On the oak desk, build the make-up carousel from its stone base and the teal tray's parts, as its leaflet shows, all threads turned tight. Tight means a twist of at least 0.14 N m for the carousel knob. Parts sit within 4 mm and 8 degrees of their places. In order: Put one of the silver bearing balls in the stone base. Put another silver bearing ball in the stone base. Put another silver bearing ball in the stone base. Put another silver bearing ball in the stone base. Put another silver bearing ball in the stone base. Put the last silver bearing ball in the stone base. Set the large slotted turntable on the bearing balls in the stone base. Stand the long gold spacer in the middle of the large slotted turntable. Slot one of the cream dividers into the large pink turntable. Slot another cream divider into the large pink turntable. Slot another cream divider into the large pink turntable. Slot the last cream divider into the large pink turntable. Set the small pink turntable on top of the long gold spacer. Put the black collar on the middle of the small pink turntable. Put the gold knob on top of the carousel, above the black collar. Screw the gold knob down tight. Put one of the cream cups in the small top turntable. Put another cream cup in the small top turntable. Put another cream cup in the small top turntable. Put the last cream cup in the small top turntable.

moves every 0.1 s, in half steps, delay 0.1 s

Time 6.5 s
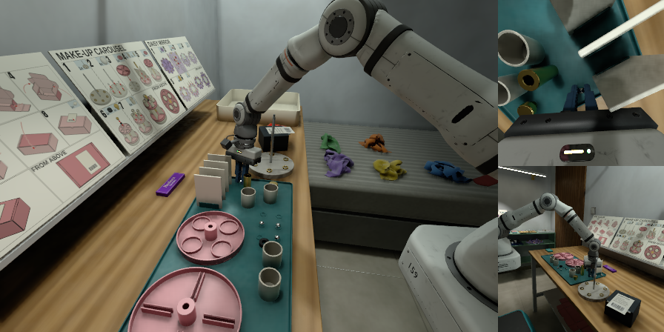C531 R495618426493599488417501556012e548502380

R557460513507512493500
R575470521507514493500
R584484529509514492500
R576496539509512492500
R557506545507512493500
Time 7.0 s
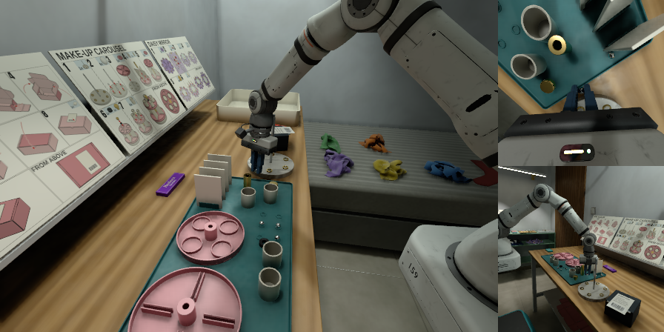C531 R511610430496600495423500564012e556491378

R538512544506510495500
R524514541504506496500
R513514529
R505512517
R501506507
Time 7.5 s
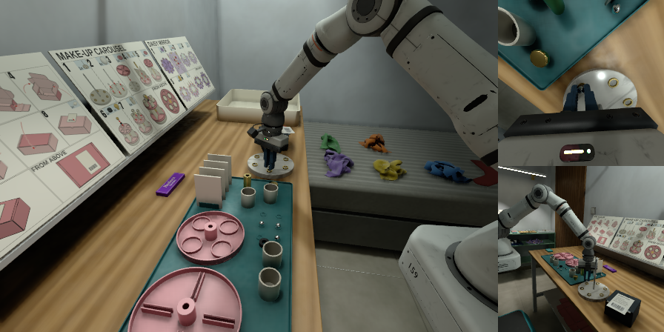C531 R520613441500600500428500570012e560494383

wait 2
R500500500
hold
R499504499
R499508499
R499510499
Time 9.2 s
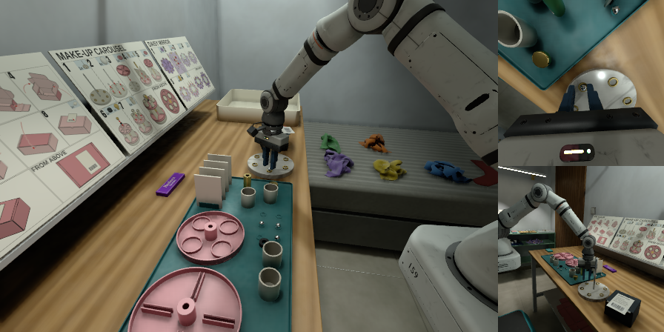C531 R520610439500600500429500571023e560492382

R487462417500528500500
R483468402500532500500
R484478393499534499500
R484486390497534500500
R484492390499534501500
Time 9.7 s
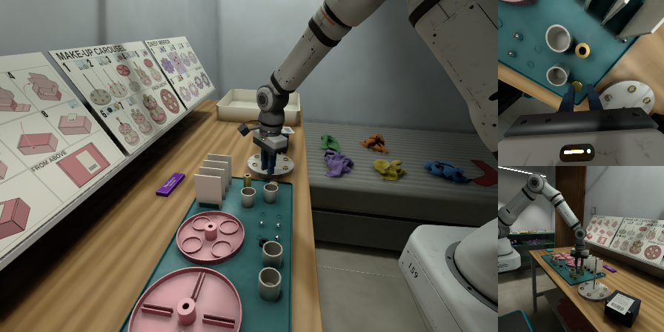C531 R517603415500600500451500587023e560479368

R483500392500534500500
R483508392500534500500
R484518396499534501500
R486526402497532500500
R488534422497524500500
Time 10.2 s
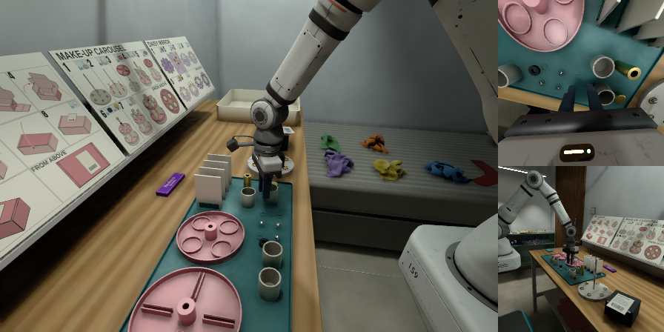C531 R513605386500600500480500598023e557472354

R491542443499516501500
R496538469
R499530487500502500500
R500516497
hold
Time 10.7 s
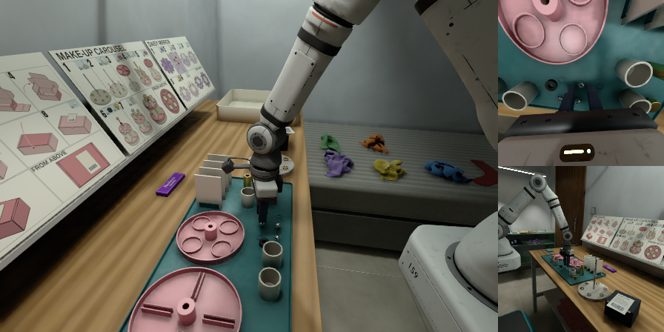C531 R511614376500600500490500600023e550475351

hold
R501510501
R503522500
R503524500
R501520501
R500514500
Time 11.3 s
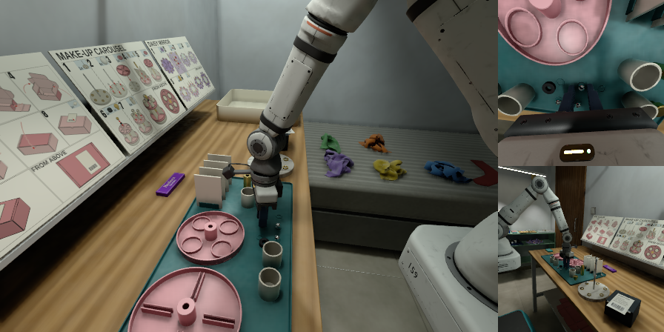C531 R511618376500600500490500599023e548477352

R500510500
R500504500
hold
R500500500500500500477
hold
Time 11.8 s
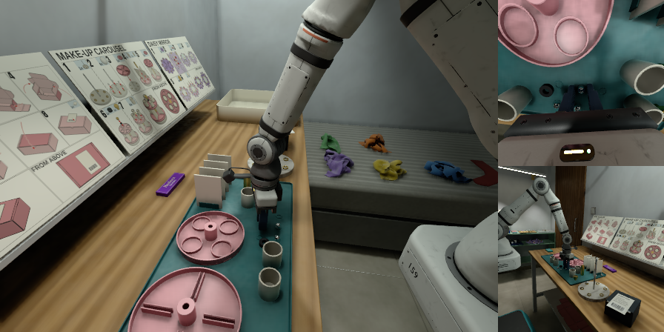C531 R511620376500600500490500599023e547479353

hold
hold
hold
hold
R500496500
R500476503
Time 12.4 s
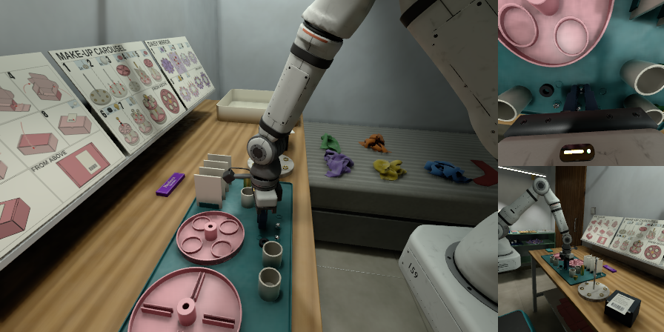C531 R511620376500600500490500599012e546479353

R497452508500502500500
R489430529500510500500
R480420553499518499500
R477422575499524499500
R478432585500526500500
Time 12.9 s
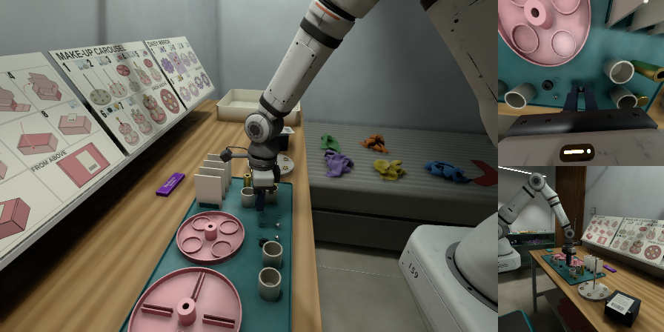C531 R509607382500600500497500600012e553473351

R480442594500528500500
R483448600500528500500
R489454604500528500500
R494458606501526501500
R498462607501526501500
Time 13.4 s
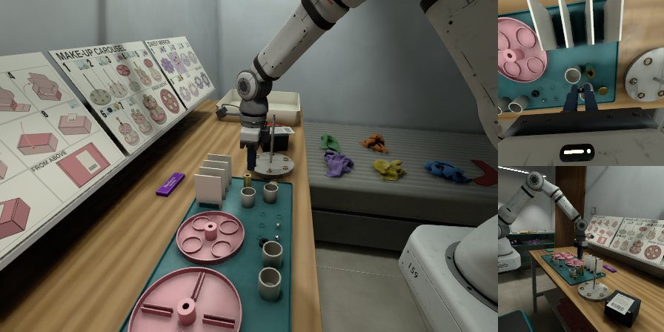C531 R504591407500600499522501598012e557475359

R503468608501528499500
R510472610501528499500
R516476610500526500500
R523482609500526500500
R527490610503528500500
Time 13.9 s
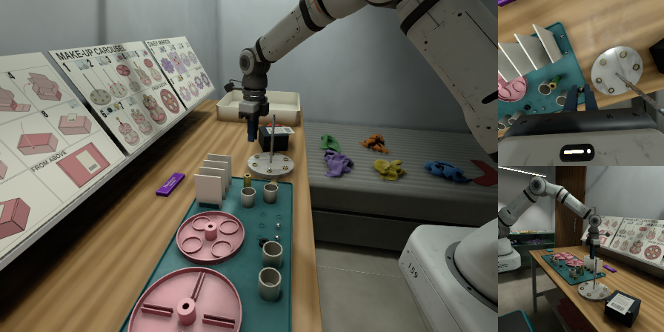C531 R505582436500600499545501589012e558484372

R536498608503528500500
R542506605500528500500
R548522597500526500500
R551540589501526501500
R552562572503528500500
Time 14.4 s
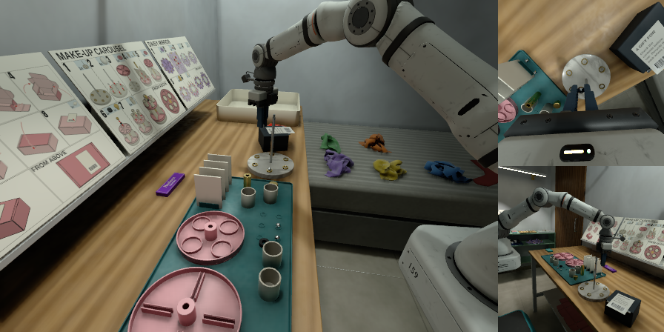C531 R515583464500600498566501575012e561500389

R546580553501526499500
R534588529500520500500
R522586510501516501500
R513572496
R503560492
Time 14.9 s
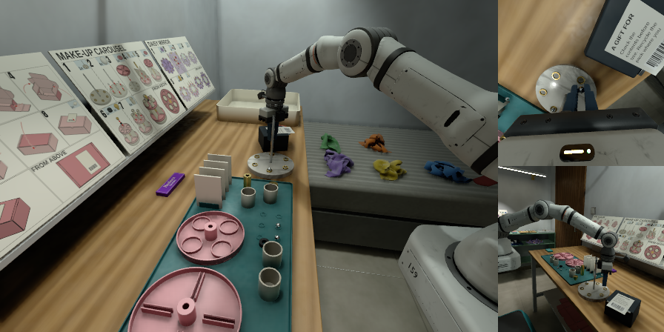C531 R525603476499600499580501559012e565515398

R499542493
R500530494
R500514497
hold
hold
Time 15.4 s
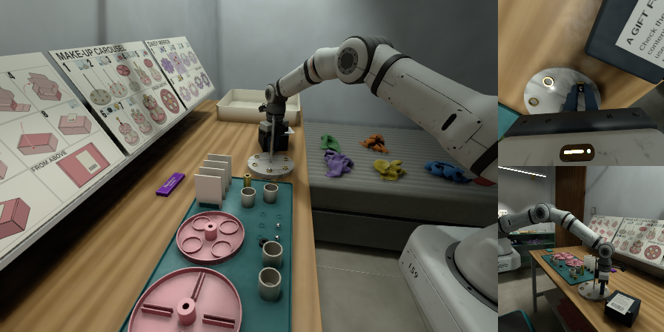C531 R525614475499600499581501559012e564518399

hold
R500500500
hold
R500504500
R500506500
R500506500
R500504500500500500511
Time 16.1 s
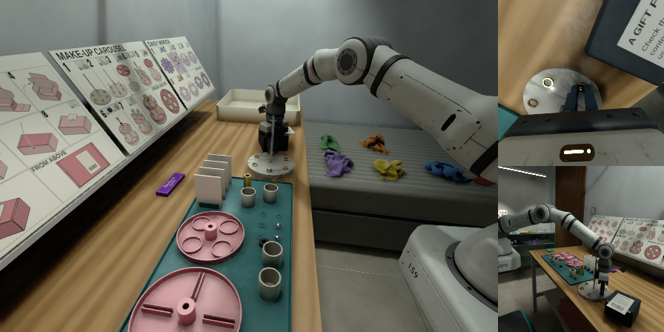C531 R525615475499600499581501559012e564519399

hold
R500502500
hold
R500498500
R501486501
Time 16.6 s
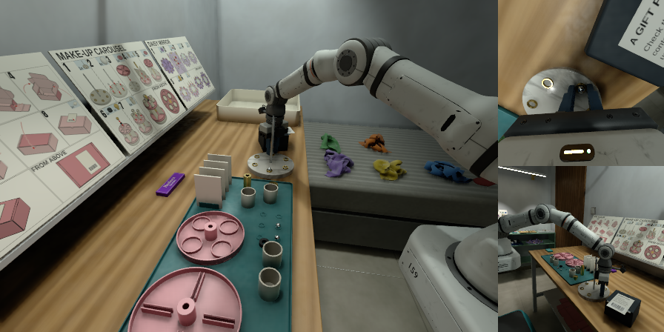C531 R525616475499600499581501559023e564519400

R503474506
R508472517
R517476528
R536476522
R554472505
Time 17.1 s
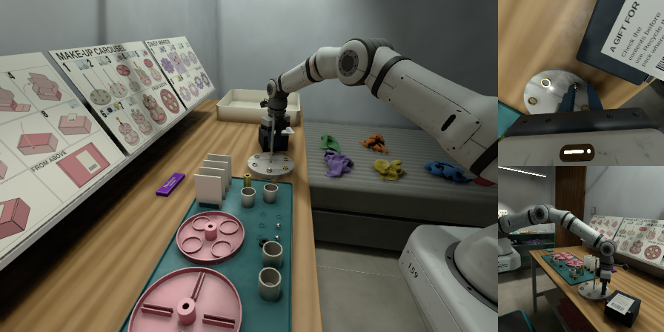C531 R528610479499600499581501559023e565519400

R565474471
R570482437
R562488411
R552492399
R538496393
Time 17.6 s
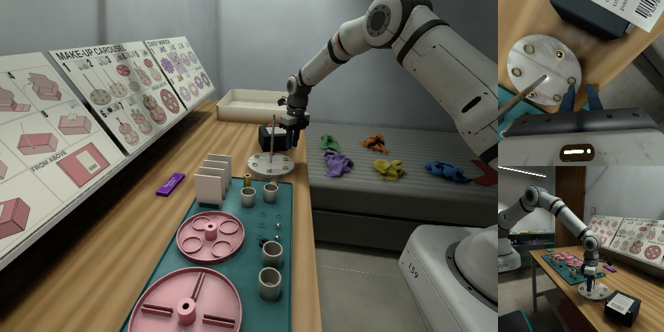C531 R544605465499600500581501559023e574499394

R527500389
R515502389
R505504387
R497506387
R490506388
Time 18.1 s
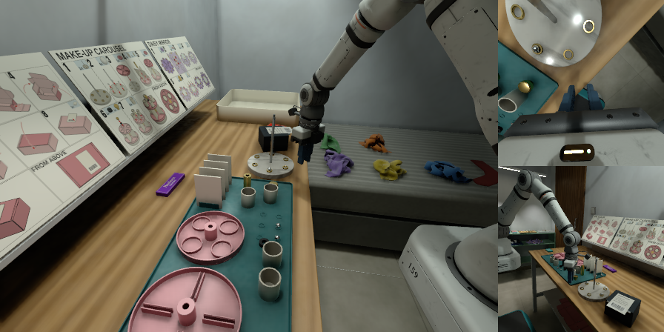C531 R550605435499600500581500559023e577480380

R480506389
R471508391
R464510392
R458510395
R454510399
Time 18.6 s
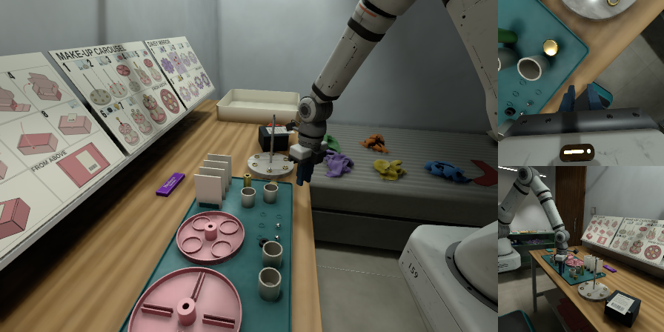C531 R543608406500600500581500559023e572471367

R448512401
R442512407
R440514414
R445514428
R453516443
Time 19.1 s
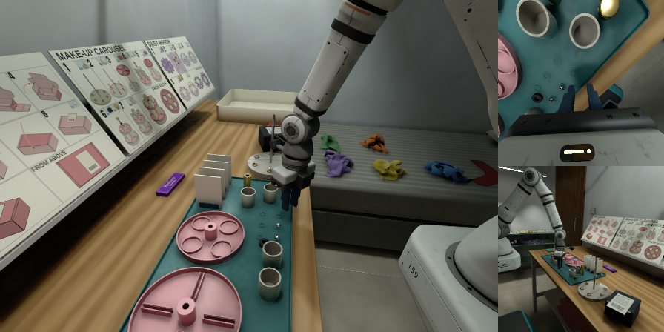C531 R529611381500600500581500559023e562470355

R465514462
R477514478
R489508491
hold
hold
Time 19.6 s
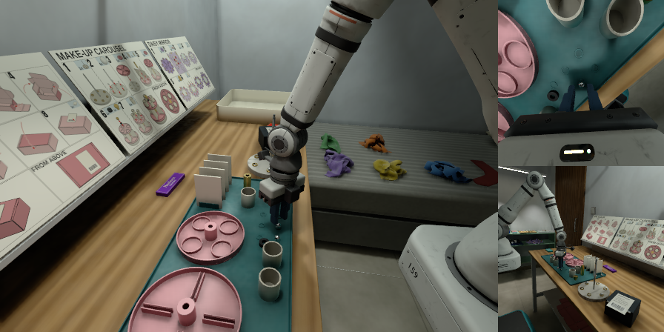C531 R522614374500600500581500559023e555472351

R500500500
R500502500
R500510500
R501520501
R501524501
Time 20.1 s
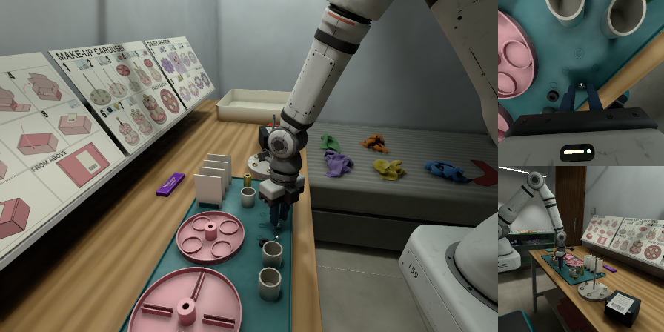C531 R523616374500600500581500559023e554472352

R500522500
R500514500
R500510500
hold
hold
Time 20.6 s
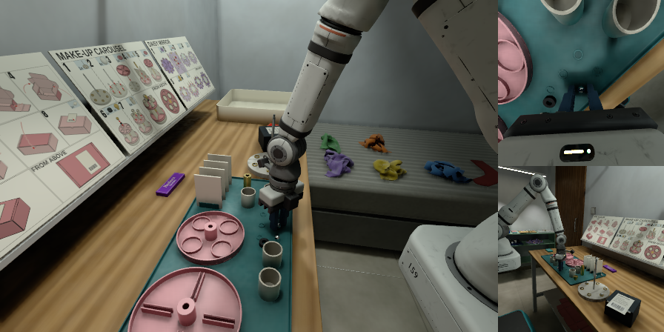C531 R523620374500600500581500559023e551476354

R500498500500502500477
hold
hold
hold
R500500500
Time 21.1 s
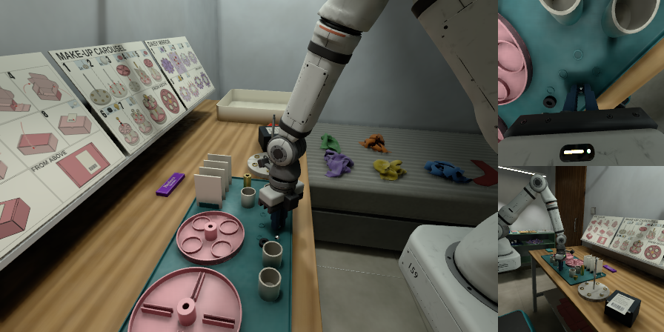C531 R523620374500600500582500558012e551476354

hold
R500496500
R497478506
R492456512
R479440533
R462432556500504500500
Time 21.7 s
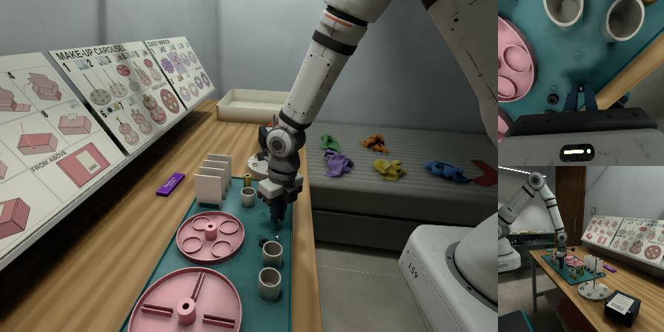C531 R522616375500600500582500558012e554473352

R453438576499506499500
R452446587500506500500
R454456596500504500500
R458464600500504500500
R461472603500506500500
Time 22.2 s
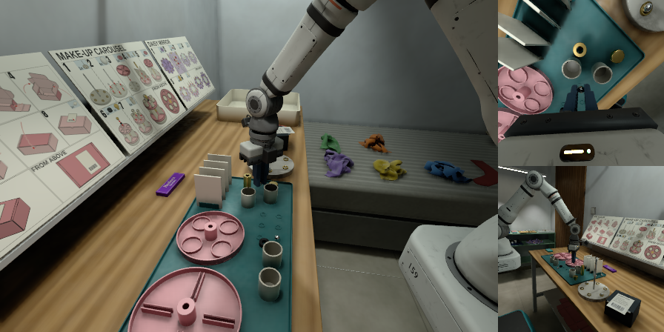C531 R509599398500600499584501554012e557473356

R465478605503506500500
R471484608503506500500
R475490609500506500500
R482498614500506500500
R489504613501506501500
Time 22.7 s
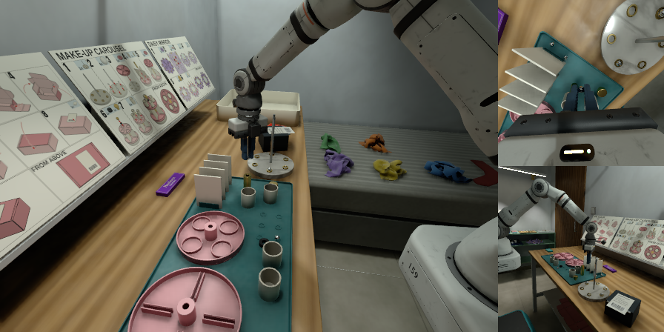C531 R501594423500600499587500550012e554484369

R496512612
R503520611501504501500
R512530608501506499500
R519538601501506499500
R527544586501504501500
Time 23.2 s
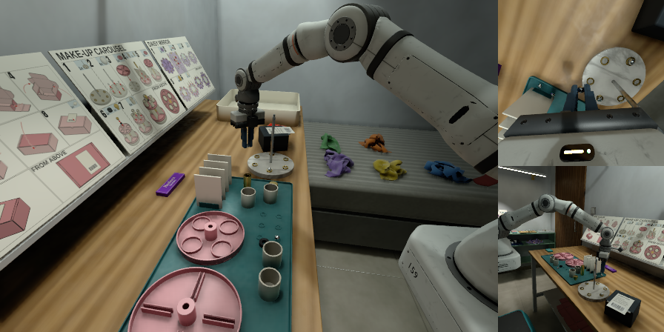C531 R501599456500600499589500546012e552505386

R533550570501504501500
R535548544
R533544521
R524532505
R514522498
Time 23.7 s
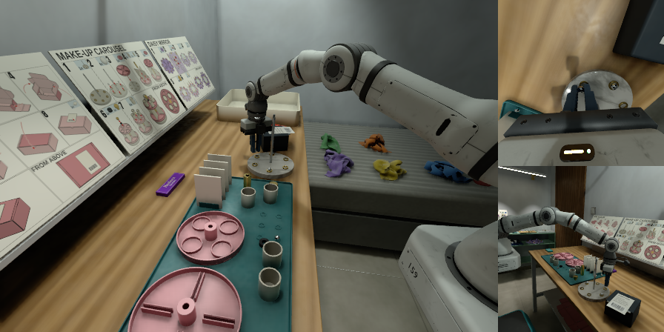C531 R509612469500600499590501544012e555522396

R504512496
R501504499
R501500499
hold
hold
R500504500
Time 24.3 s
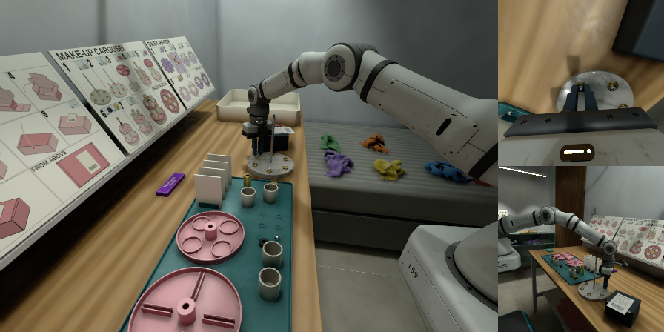C531 R510614469500600499590501544012e556521396

R500508500
R500508500
R500504500500500500511
hold
hold
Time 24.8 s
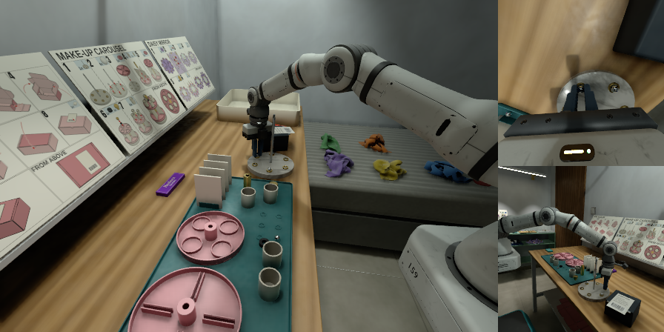C531 R510615469500600499590501544012e556522396

hold
hold
R500488500
R497472500
R485462498
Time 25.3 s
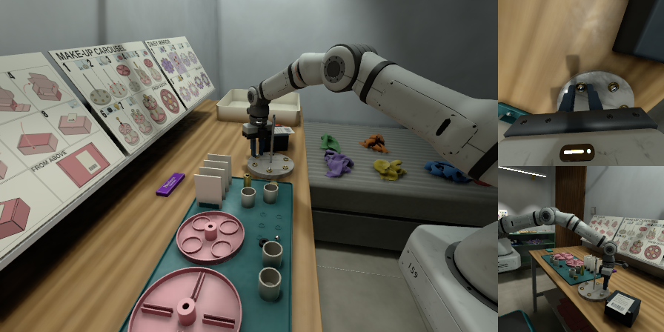C531 R510614469500600499590501544023e556522396

R471458492500496500500
R461452466500488500500
R458448436500480500500
R466450412500476500500
R474462400500474500500
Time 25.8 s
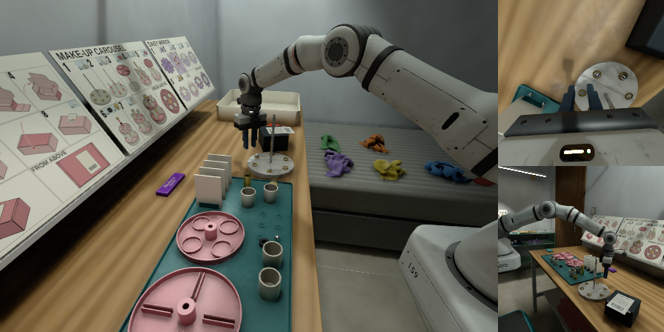C531 R502603461500600499586501551023e553513391

R484472393500474500500
R491480389500474500500
R497486389499474499500
R502492390499474499500
R510500389497474500500
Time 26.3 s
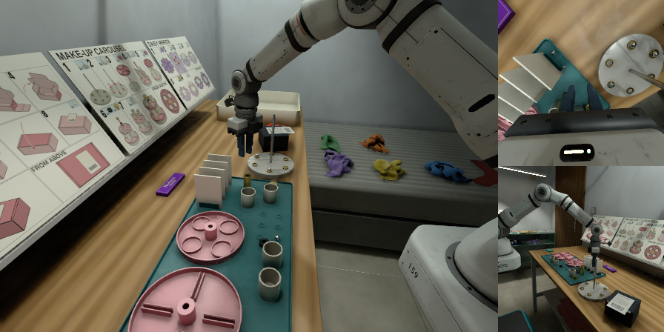C531 R499596430500600500570500572023e552490374

R515504389499474501500
R519508390500474500500
R522512391499474499500
R526518392499474499500
R532522395499476501500
